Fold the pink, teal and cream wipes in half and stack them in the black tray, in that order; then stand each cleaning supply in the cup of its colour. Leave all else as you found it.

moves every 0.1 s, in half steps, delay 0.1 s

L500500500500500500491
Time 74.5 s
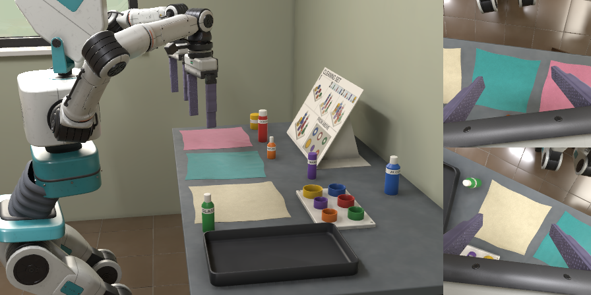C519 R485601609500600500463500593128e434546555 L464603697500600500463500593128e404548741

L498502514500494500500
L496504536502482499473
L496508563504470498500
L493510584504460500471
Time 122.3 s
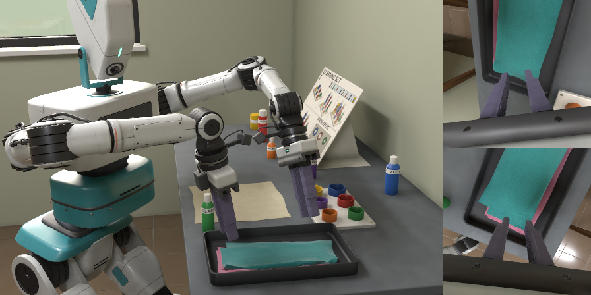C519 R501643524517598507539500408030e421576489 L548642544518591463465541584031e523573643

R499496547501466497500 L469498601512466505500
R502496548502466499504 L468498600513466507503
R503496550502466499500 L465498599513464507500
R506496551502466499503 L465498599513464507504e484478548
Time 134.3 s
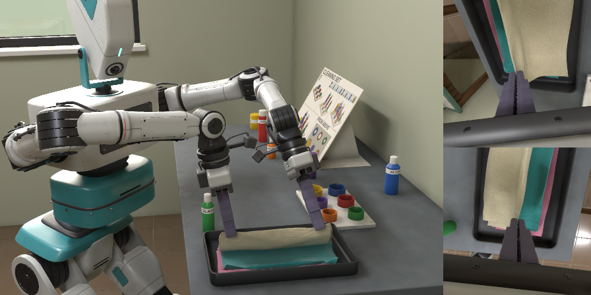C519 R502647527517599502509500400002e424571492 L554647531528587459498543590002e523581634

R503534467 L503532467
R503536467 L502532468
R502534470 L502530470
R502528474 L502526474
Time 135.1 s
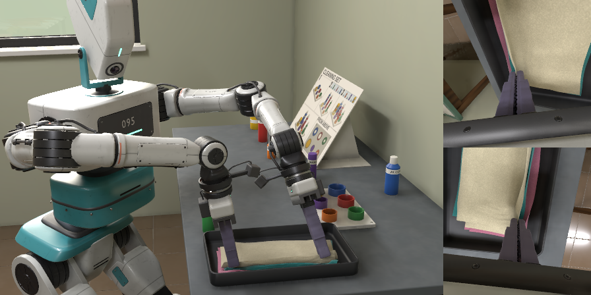C519 R503658516517598502509500400002e422578488 L554657521528587459498543590002e520589621

R500500500500500500516 L502498499500500500516
R501500497 L501498497
R501498493 L501496493
R500498491 L502496490
R501498488 L500494487
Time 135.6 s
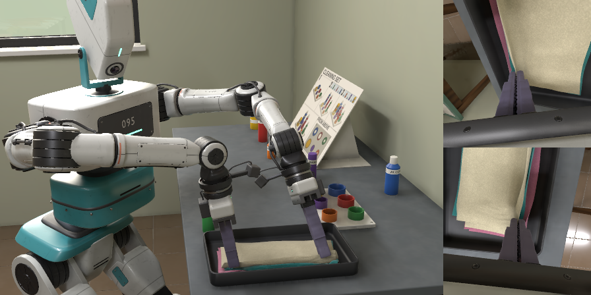C519 R503658515517598502509500400002e422579488 L555656520528587459498543590004e520589620

R502496486 L499494485
R501492484 L501492484
R502486486 L502486486
R502470490 L500470491
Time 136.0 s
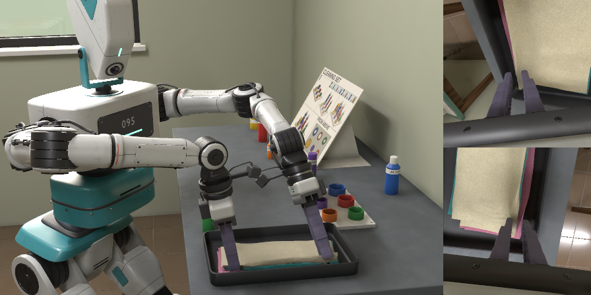C519 R503657512517599502509500400018e421579488 L555655517528587459498543590018e518589617

R501454497 L503452501500498500505
R500444500 L514440520496488505500
R500446500 L527442540491478509515
R500468500 L542458564488466513500
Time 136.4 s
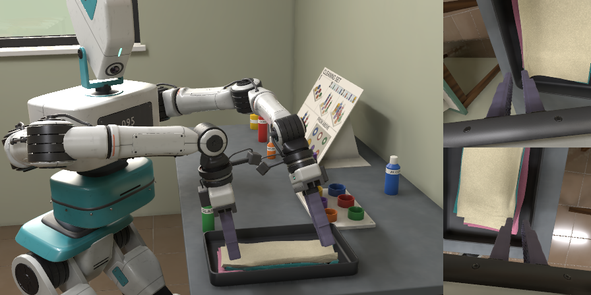C519 R503648511517598502509500400018e420575488 L556645517529587459494544589024e518585618

R500490500 L550478580486458516510e525480575
L555488586483454520500e524486578
L558488587483452520510
L555488586483452520500
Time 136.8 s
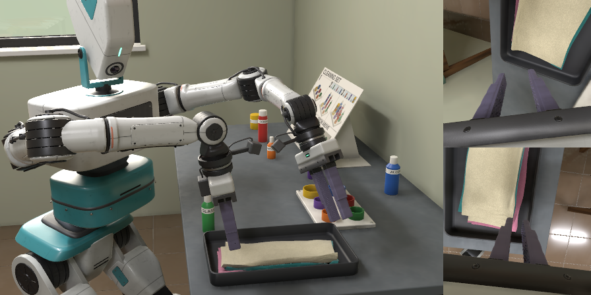C519 R504643511517598502509500400018e420574489 L567639534531586459463551578043e523580633

L555486586483454520510
L557486585483454520500
L555486586482454518510
L555488586482454518500
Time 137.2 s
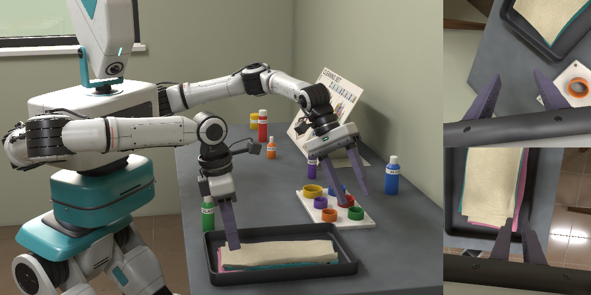C519 R503643511517598502509500400018e420574489 L579636553533585459431551551063e526581649

L556488588482454518508
L556488588480454519500
L555486586480454519506e497500542
L555488586482454518500e494498537
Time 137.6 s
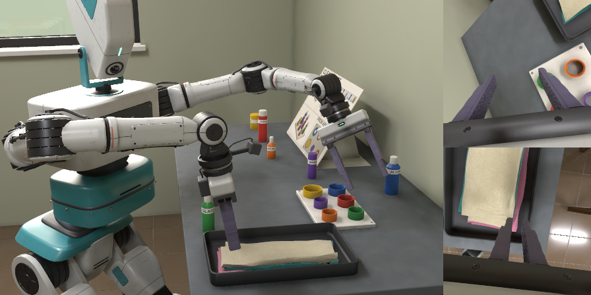C519 R503643511517598502509500400018e420574489 L592633572536584459412545515081e526582662

Re499492503 L557486585482454518500
L557486585480454519500
L555488586478454518500
L555490586480454517500
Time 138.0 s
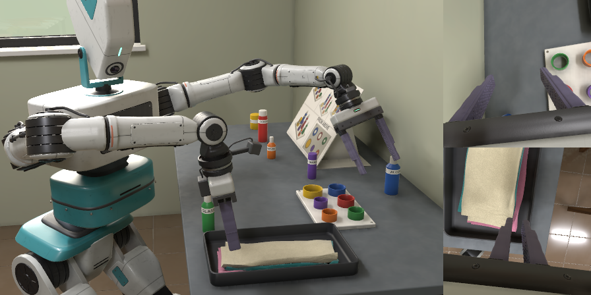C519 R504643511517598502509500400018e420573489 L605629592538583459408530476087e524582670

L555488586480454519503
L554486585480456517500
L551488577483460515500
L540490561486468512500
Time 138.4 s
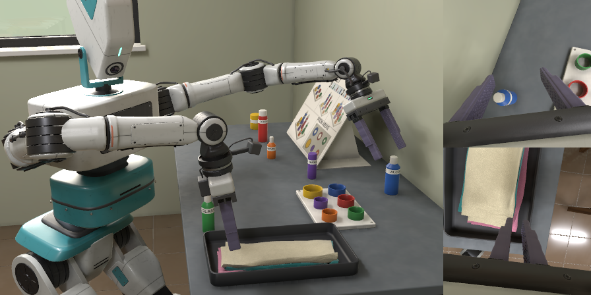C519 R503643511517598502509500400018e420573489 L617627611540582459419510442087e524584672

R500500500 L527494540490478507500
L515496521496488505500
L505498506
L500500500
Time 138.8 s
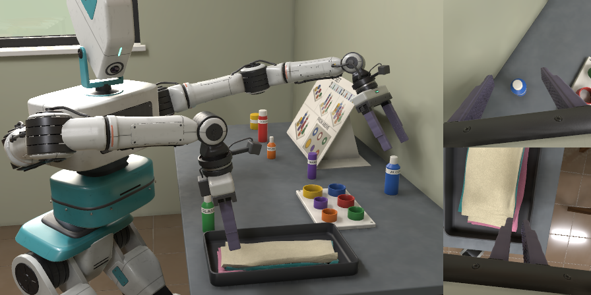C519 R503643511517598502509500400018e420573489 L623625621541582460431499428090e525584668

hold
hold
L500520500
L502542499
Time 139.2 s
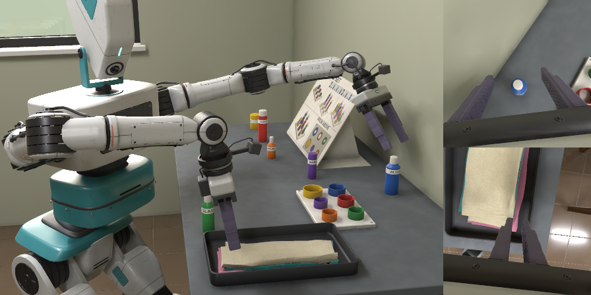C519 R503643511517598502509500400018e420573489 L623625621541582460431500428090e525584669

L503562501
L500572500500500500482
L500572500
L501564502500500500468
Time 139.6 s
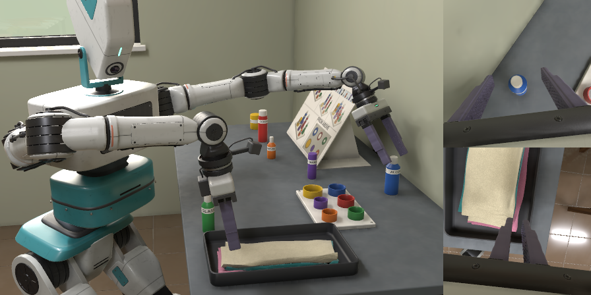C519 R504643511517598502509500400018e420573489 L624638621541582460431500428090e525589672

L500550500
L500534500
L500518500
hold
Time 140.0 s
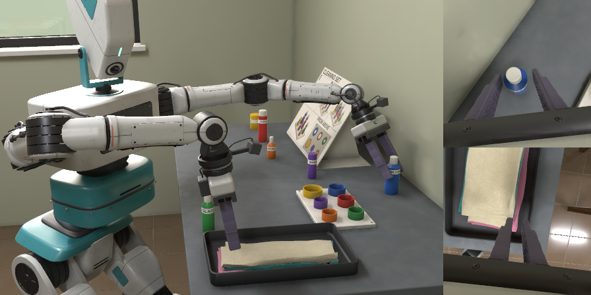C519 R504643511517598502509500400018e420573489 L624649621541582460431500428058e525594673

hold
L500498500500500500477
hold
hold
hold
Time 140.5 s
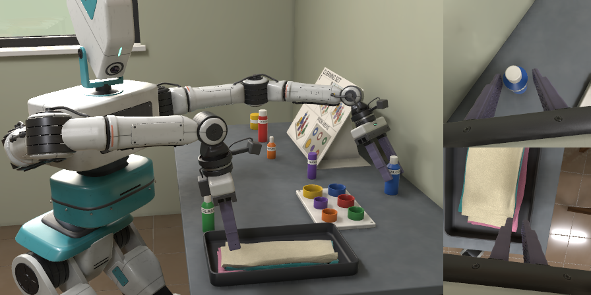C519 R503643511517598502509500400018e420573489 L624650621541582460431500428058e525595673

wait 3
L500500500500500500496
hold
hold
L492478497500502500500
L479456495500504500500
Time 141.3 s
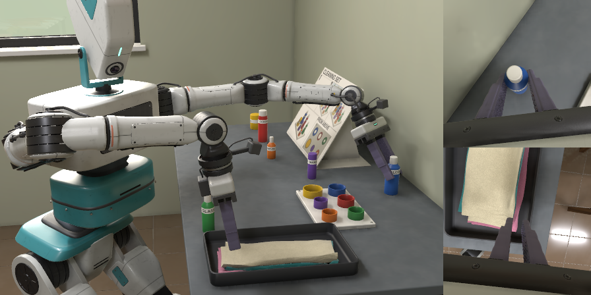C519 R504643511517598502509500400018e420573489 L624650621541582460431500428039e525595673

L447452493500512500500e480474553
L413462488500520500500e467480580
L396472486500526500500e461492583
L391478484498528501500e466500569
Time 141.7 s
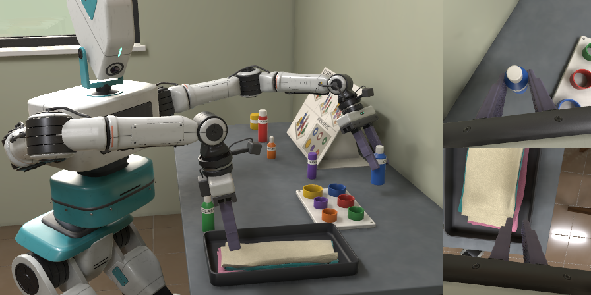C519 R504643511517598502509500400018e420573489 L610640619538582456424501436039e521590684

L392480481499526503500e466502557
L397484483499524503500e470502547
L418486488499520503500e475502535
L442490491501516502500e484504522
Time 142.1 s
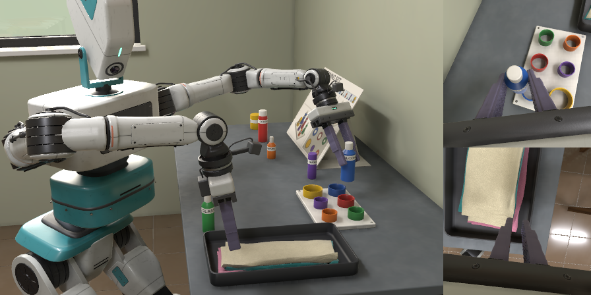C519 R503643511517598502509500400018e420573489 L587636615529582450413500451039e513590698

L470496495
L492500497
hold
hold
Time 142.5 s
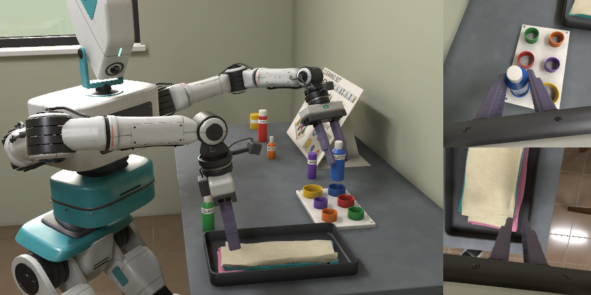C519 R504643511517598502509500400018e420573489 L581635614526582449411500455039e511591701

L500516500
L500530500
L500534500
L501532502
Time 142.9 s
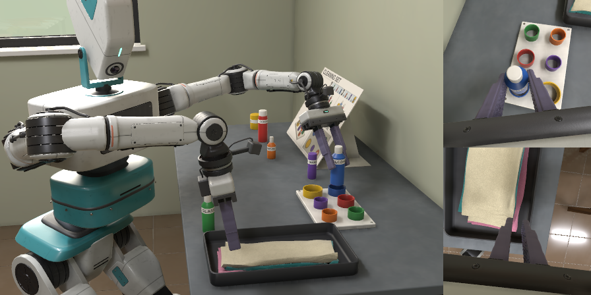C519 R504643511517598502509500400018e420573489 L581640614525582449411500455039e511592701

L501532502
L498532501
L498522501
L500508500
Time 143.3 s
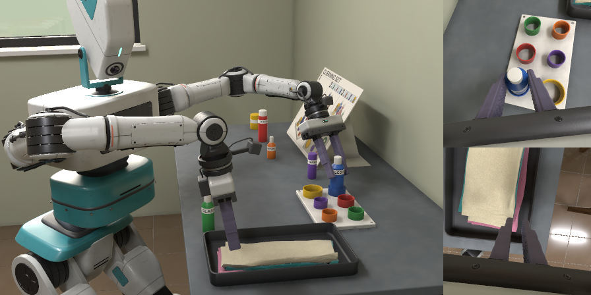C519 R504643511517598502509500400018e420573489 L581647615526582449411500455039e511593702

hold
hold
L500500500500500500518
hold
hold
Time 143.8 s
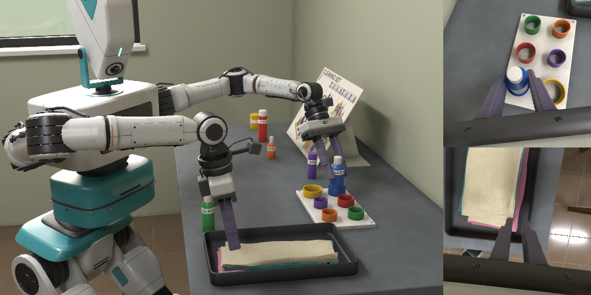C519 R503643511517598502509500400018e420573489 L581647615525582449411500455042e511594702

hold
L500496500
L500476500
L500450500
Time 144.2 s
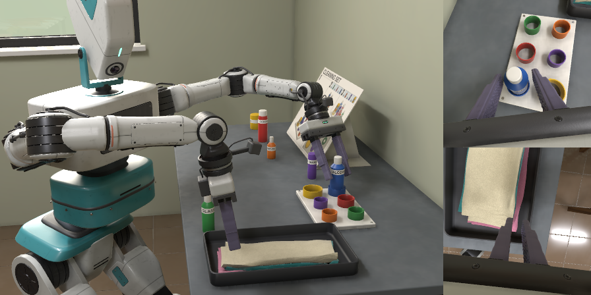C519 R504643511517598502509500400018e420573489 L581646615525582449411500455057e511594702

L500428500
R498498505500498500513 L500418500
R491492531502490499500 L500428500
R484484562503478496532 L499446498
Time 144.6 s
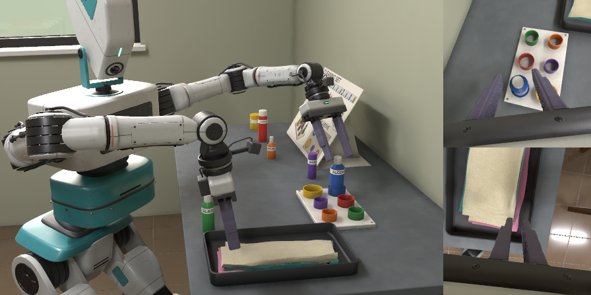C519 R503643512517598502510500401018e420573489 L581630615526582449411500455057e511591701

R479478582503470496500 L500470500
R475476596504466495540 L500490500
R473474601504464494523
R473474601504462494514
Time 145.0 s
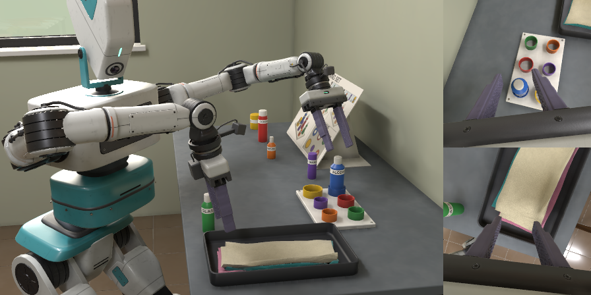C519 R498638532520598509533502406064e419571490 L581625615525582449411500455057e512589699

R473474601504462495500
R475474600504464495506e515484517
R476476598505466493500e516482519
R475476591505468493503
